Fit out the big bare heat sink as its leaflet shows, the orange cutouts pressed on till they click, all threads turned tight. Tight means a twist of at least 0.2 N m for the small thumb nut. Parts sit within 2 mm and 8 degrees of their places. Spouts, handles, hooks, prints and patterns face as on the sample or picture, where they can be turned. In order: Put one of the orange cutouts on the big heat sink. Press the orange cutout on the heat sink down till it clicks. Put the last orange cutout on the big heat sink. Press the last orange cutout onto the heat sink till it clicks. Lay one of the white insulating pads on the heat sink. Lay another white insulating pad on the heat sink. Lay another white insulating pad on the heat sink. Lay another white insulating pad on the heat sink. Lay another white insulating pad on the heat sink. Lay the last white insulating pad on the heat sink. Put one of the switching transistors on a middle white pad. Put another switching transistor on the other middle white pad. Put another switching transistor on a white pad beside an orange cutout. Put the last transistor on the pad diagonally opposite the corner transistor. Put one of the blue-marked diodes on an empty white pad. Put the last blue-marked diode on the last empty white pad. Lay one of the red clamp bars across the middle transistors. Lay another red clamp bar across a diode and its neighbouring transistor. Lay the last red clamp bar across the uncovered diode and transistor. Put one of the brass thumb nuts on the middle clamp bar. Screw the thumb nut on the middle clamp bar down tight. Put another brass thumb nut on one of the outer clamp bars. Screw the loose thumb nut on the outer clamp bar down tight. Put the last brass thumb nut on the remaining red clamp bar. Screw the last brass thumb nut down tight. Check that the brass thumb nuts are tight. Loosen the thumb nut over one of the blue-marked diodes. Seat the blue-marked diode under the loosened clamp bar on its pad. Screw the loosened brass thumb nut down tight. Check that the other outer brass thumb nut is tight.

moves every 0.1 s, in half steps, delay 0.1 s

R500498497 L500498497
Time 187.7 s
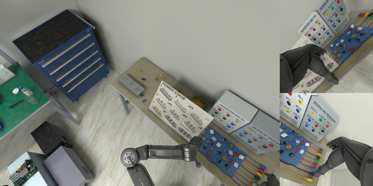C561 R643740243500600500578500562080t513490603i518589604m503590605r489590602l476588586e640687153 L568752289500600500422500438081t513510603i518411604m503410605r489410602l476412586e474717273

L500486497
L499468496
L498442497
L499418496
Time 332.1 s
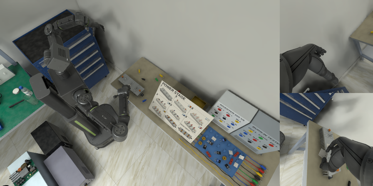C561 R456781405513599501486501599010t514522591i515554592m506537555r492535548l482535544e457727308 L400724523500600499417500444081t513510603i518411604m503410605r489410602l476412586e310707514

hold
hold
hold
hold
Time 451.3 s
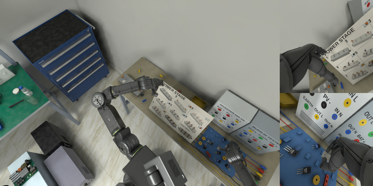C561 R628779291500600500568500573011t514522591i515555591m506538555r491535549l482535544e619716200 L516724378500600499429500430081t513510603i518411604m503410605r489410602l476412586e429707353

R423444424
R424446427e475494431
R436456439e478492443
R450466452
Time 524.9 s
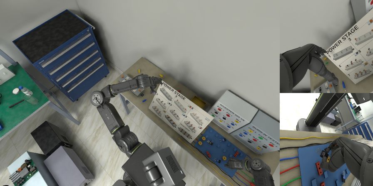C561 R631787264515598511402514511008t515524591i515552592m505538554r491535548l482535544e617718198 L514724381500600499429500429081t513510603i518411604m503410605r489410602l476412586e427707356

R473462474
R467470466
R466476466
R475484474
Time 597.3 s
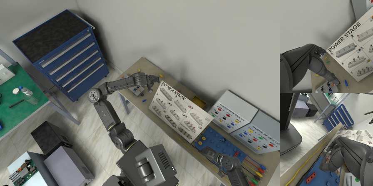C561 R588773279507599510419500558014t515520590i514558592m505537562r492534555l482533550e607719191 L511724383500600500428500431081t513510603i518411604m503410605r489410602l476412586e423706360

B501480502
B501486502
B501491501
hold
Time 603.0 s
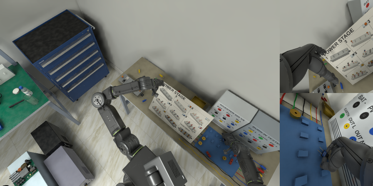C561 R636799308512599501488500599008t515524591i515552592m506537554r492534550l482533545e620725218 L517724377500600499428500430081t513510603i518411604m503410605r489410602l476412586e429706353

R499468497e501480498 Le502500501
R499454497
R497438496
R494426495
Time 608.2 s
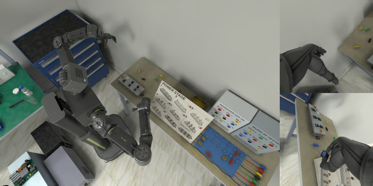C561 R493773374512599499504500600008t515524591i515552592m506537554r491535548l482534544e490717275 L426724490500600499418500442081t513510603i518411604m503410605r489410602l476412586e338706477

B497558492
B497554492
B497550493
B497545494
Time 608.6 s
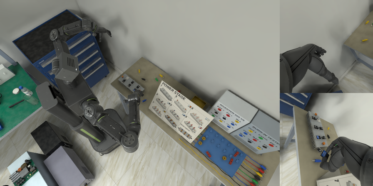C561 R479773390512599499506500600008t515524591i515552592m506537554r491535548l482534544e473717291 L415724507500600499417500444081t513510603i518411604m503410605r489410602l476412586e326706497

B497540495
B498535495
B499530495
B499524496
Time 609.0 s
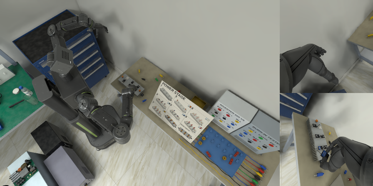C561 R470772400512599499507500600008t515524591i515552592m506537554r491535548l482534544e461717303 L408724518500600499416500445081t513510603i518411604m503410605r489410602l476412586e318706511

B499519497
B499513498
B499508499
hold
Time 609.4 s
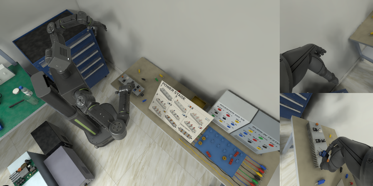C561 R465772406512599499508500600008t515524591i515552592m506537554r491535548l482534544e455717309 L404724525500600499416500446081t513510603i518411604m503410605r489410602l476412586e314706518

hold
hold
hold
hold
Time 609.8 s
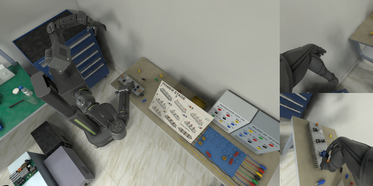C561 R465773406512599499508500600008t515524591i515552592m506537554r491535548l482534544e455717309 L404724525500600500416500446081t513510603i518411604m503410605r489410602l476412586e314706519

hold
R493502519
R488508540500502500500
R483512564500512500500
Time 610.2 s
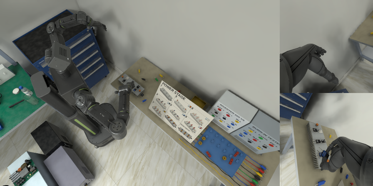C561 R464773407512599499508500600008t515524591i515552592m506537554r491535548l482534544e455717310 L404724525500600500416500446081t513510603i518411604m503410605r489410602l476412586e313706519

R479514573498526500500
R480512567498548500500t501505497
R483508556498566500500
R486506544500578498500e544490609
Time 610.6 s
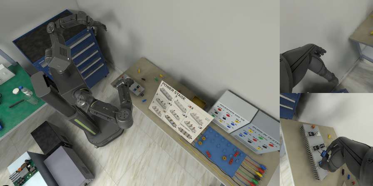C561 R462775419511599495526502597008t515524591i515553592m506537554r491535548l482534544e465713324 L404724525500600500416500446081t513510603i518411604m503410605r489410602l476412586e314706519

R488506540500582498500e537486622
R488506540500582500500e528466634
R488506542500582500500e515448647
R488506542498584500500e498428656
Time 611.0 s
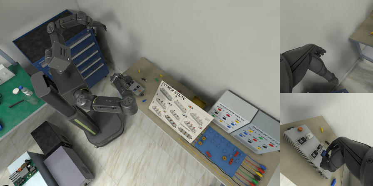C561 R460777426508599490567503574008t515524590i515553592m506537554r491535548l482534544e471710344 L404724525500600500416500446081t513510603i518411604m503410605r489410602l476412586e313707519

R488508540498584500500t500504498e479424657
R491506539498584501500e463426649
R491504537498582501500e451432636
R491504537500582502500e441440628
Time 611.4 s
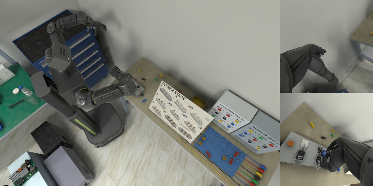C561 R458778433501599486594504534008t515524590i515553592m506537554r491535548l482534544e469698370 L404724525500600500416500446081t513510603i518411604m503410605r489410602l476412586e313707519

R489506537500582502500e433448620
R489506537500584502500e429458611
R491506537500584502500e429472600
R491508537500582502500e441490587
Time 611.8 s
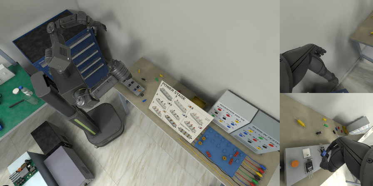C561 R456779439493599487599505486008t515524590i515553592m506537554r491535548l482534544e459689391 L404724525500600500416500446081t513510603i518411604m503410605r489410602l476412586e313706519

R492512535501582502500e465520568
R491520531501582502500e481536555
R492528525501576502500e487544548
R494538517502552500500
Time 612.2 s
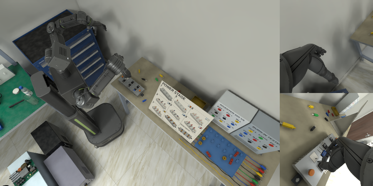C561 R455782446486599492580506441008t515524590i515553592m506537554r491535548l482534544e451690403 L404724525500600500416500446081t513510603i518411604m503410605r489410602l476412586e313706519

R496542509500526500500
R498532501
hold
hold
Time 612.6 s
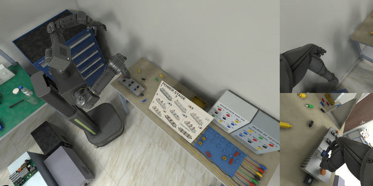C561 R454788448485599495569507428008t515524590i515553592m506537554r491535548l482534544e450696409 L404724525500600499416500446081t513510603i518411604m503410605r489410602l476412586e313706519

R500500498
hold
hold
R499500496500492498500e504506499
R499502496501484496500t499503499i501495498e507508497
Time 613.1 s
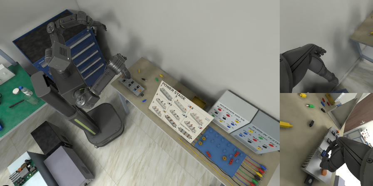C561 R454789448485599495569507428008t515524590i515553592m506537554r491535548l482534544e450697409 L404724525500600499416500446081t513510603i518411604m503410605r489410602l476412586e313706519

R499504496501484496500
R499506498501490496500
R499506498
hold
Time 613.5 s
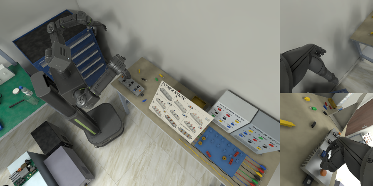C561 R454790448488599494575505434008t515524591i515552592m506537554r491535548l482534544e451697409 L404724525500600499416500446081t513510603i518411604m503410605r489410602l476412586e313706519

R499502498
hold
hold
R499496498
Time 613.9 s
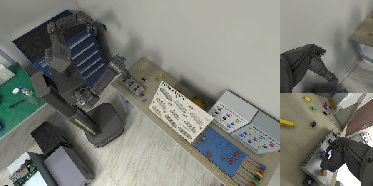C561 R454790448488599494575505434008t514524591i515552592m506537554r491535548l482534544e451698409 L404724525500600499416500446081t513510603i518411604m503410605r489410602l476412586e313706519

R499492498
hold
hold
hold
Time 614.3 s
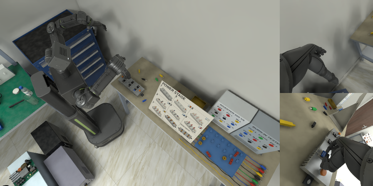C561 R454789448488599494575505434008t514524591i515552592m506537554r491535548l482534544e451697409 L404724525500600499416500446081t513510603i518411604m503410605r489410602l476412586e313706519

R500498498
hold
R499498498500502500500
R499496496507512496500
R501496496512522493500e513506489
R501496496512520493500
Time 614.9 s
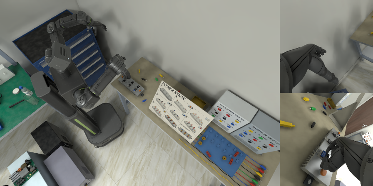C561 R454789448489599496573505432008t514524591i515552592m506537554r491535548l482534544e451697409 L404724525500600499416500446081t513510603i518411604m503410605r489410602l476412586e313706519

R501500496
Rt501504498
R499502498
R499504498
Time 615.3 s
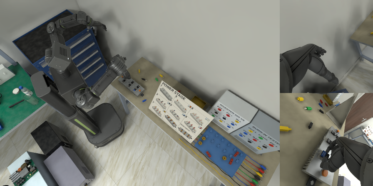C561 R454789448491600501568506427008t515524591i515552592m506537554r491535548l482534544e452698407 L404724525500600499416500446081t513510603i518411604m503410605r489410602l476412586e313706519

hold
R501506496
hold
hold
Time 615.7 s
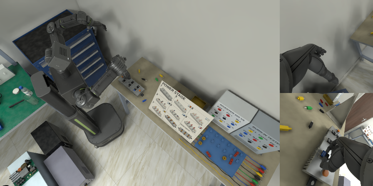C561 R454790448491600501568506427008t515524591i515552592m506537554r491535548l482534544e452698407 L404724525500600499416500446081t513510603i518411604m503410605r489410602l476412586e313706519

R499500498
hold
hold
hold
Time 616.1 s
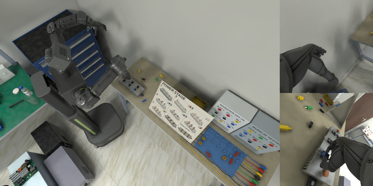C561 R454790448491600501568506427008t515524591i515552592m506537554r491535548l482534544e452698407 L404724525500600499416500446081t513510603i518411604m503410605r489410602l476412586e313706519

R499504498502498500500
R499508498502494500500e507512497
R499508498e509514496
R499506498
hold
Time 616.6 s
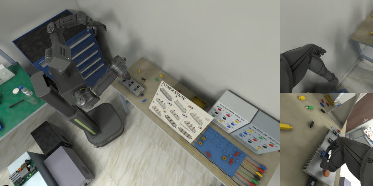C561 R454791448491600501570507428008t515524591i515553592m506537554r491535548l482534544e453699407 L404724525500600499416500446081t513510603i518411604m503410605r489410602l476412586e313707519

R500502498t500503499i500496498
Rt500501500i500499500
Rt500499500i500501500
Rt500498500
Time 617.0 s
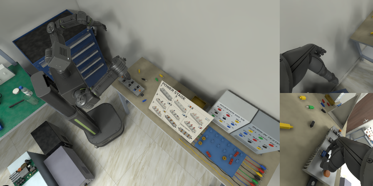C561 R454792448491600501570507429008t515524591i515553592m506537554r491535548l482534544e454700407 L404724525500600499416500446081t513510603i518411604m503410605r489410602l476412586e313706519

Rt500497500i500502500
Rt500497500i500503500
Ri500505500m500500504r500499502l500499502
Rm500500505r500499505l501498503
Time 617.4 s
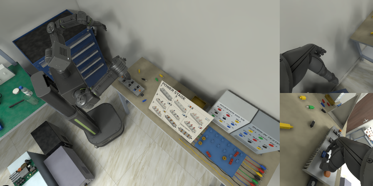C561 R454792448491600501570507429012t515521591i515555592m506537554r491535548l482534544e454700407 L404724525500600499416500446081t513510603i518411604m503410605r489410602l476412586e313706519

Ri500502499m500500505l500499504
Rm500500504r500499503
R499498498m500500503r500500502l500500502
R499494498r500500502
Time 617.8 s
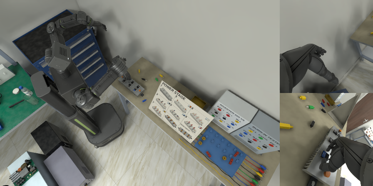C561 R454792448491600501570507429014t514520590i515558592m506537560r492534553l482533548e454700407 L404724525500600499416500446081t513510603i518411604m503410605r489410602l476412586e313706519

R499486498l501500501
R499472498r500500502e492478498
R499458498r500500501l500500501e486464497
R497448497e482456496
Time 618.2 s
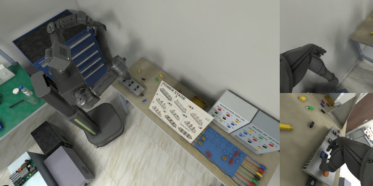C561 R454790448491600501570507429014t514520590i515558591m505537562r492534555l482533549e453699406 L404724525500600499416500446081t513510603i518411604m503410605r489410602l476412586e313706519

R495446495e481454492
R488452489e484460490
R479462483
R469474476
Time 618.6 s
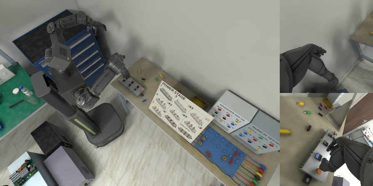C561 R454782448491600501570507429014t514520590i515558591m505537562r492534555l482533550e450691405 L404724525500600499416500446081t513510603i518411604m503410605r489410602l476412586e313707519

R460486470
R447494463
R438496459e497490495
R438498459e499494498
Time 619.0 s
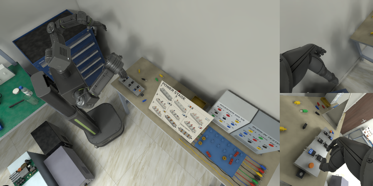C561 R447778443491600501570507429014t514520590i515558591m505537562r492534555l482533550e449686403 L404724525500600499416500446081t513510603i518411604m503410605r489410602l476412586e314707519

R447498465e498496500
R467500476e498498501
Re500502502
hold
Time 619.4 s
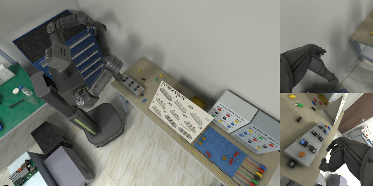C561 R439778438492600501570507429014t514520590i515558591m505537562r492534555l482533550e449685402 L404724525500600499416500446081t513510603i518411604m503410605r489410602l476412586e314706519

hold
hold
R499498498 B500499500
B500495501
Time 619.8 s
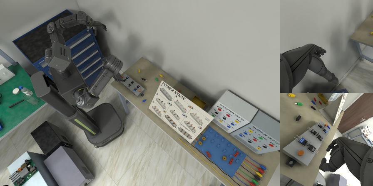C561 R438778437491600501570507429014t514520590i515558591m505537562r492534555l482533550e449685402 L404724525500600499416500446081t513510603i518411604m503410605r489410602l476412586e314706519

B501489502
B501483503
B502477503
B502471504
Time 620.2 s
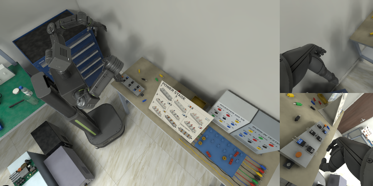C561 R439778435491600501570507429014t514520590i515558591m505537562r492534555l482533550e451685399 L405724522500600499416500446081t513510603i518411604m503410605r489410602l476412586e315706515

B502466506
B502461507
B503456507
B504450508
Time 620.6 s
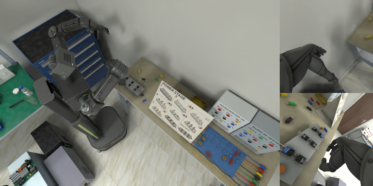C561 R447778425491600501571507430014t514520590i515558591m505537562r492534555l482533550e459685390 L411724512500600499417500445081t513510603i518411604m503410605r489410602l476412586e321706504

B504446509
B504442509
B504438509
B505434510
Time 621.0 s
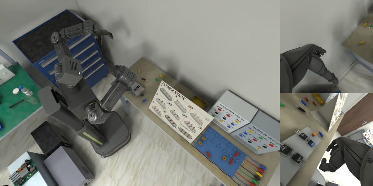C561 R459778410491600501573507432014t514520590i515558591m505537562r492534555l482533550e472685375 L422724496500600499418500443081t513510603i518411604m503410605r489410602l476412586e332706486

B505431511
R501500496 B506429512
B506426512
B506424512
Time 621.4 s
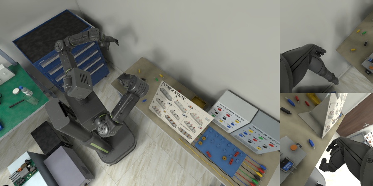C561 R475778391491600500575507434014t514520590i515558591m505537562r492534555l482533550e489685357 L435724476500600499420500440081t513510603i518411604m503410605r489410602l476412586e346706463

B505423512
B506422513
B506421513
B506421513
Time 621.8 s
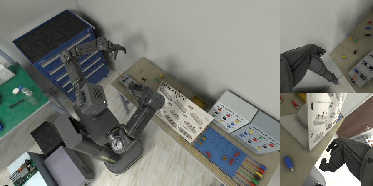C561 R492778373491600500577507436014t514520590i515558591m505537562r492534555l482533550e509685337 L450724457500600499422500438081t513510603i518411604m503410605r489410602l476412586e362706438

B506421513
B506422513
B506423512
B505425511
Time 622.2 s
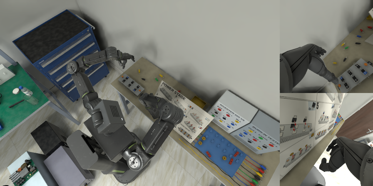C561 R512778352491600500579507439014t514520590i515558591m505537562r492534555l482533550e531685317 L467724434500600499424500435081t513510603i518411604m503410605r489410602l476412586e380706412

B505427511
B505430512
B505433511
B505436510
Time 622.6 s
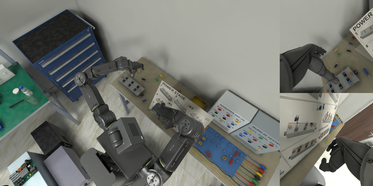C561 R534778331491600500581507442014t514520590i515558591m505537562r492534555l482533550e552685299 L486724411500600500427500432081t513510603i518411604m503410605r489410602l476412586e398706389

B504439510
B504443510
B504448508
B504453507
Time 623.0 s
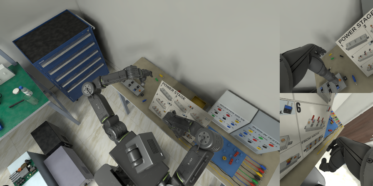C561 R551778316491600499583507445014t514520590i515558591m505537562r492534555l482533550e569685284 L500724395500600499429500430081t513510603i518411604m503410605r489410602l476412586e413707370

B503458507
B502463506
B502469505
B502474504
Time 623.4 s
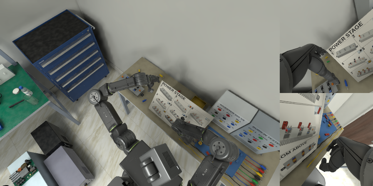C561 R564778306491600499584507446014t514520590i515558591m505537562r492534555l482533550e582685274 L511724384500600499430499429081t513510603i518411604m503410605r489410602l476412586e424707357

B502480504
B501486502
B500492501
hold
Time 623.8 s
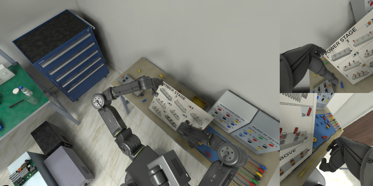C561 R570778301491600499585507447014t514520590i515558591m505537562r492534555l482533550e589685270 L517724378500600500431500428081t513510603i518411604m503410605r489410602l476412586e430707351

hold
hold
hold
hold
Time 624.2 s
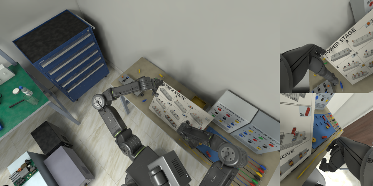C561 R570778300491600499585507447014t514520590i515558591m505537562r492534555l482533550e589685269 L516724378500600499431500428081t513510603i518411604m503410605r489410602l476412586e430707350

hold
hold
hold
R513506491501488498500t500502500i500498500e496490495
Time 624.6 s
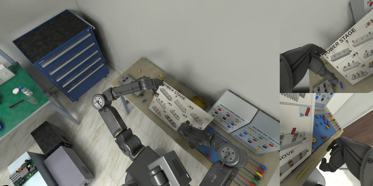C561 R570778300491600499585507447014t514520590i515558591m505537562r492534555l482533550e589685269 L517724378500600499431500428081t513510603i518411604m503410605r489410602l476412586e430706350

R529512483501476498500t500503499i500498499e501488489
R550522472502458496500t500501500i500499500e513486480
R566526464502444496500t500502499i500498499
R577532458503436495500t500499500i500501500
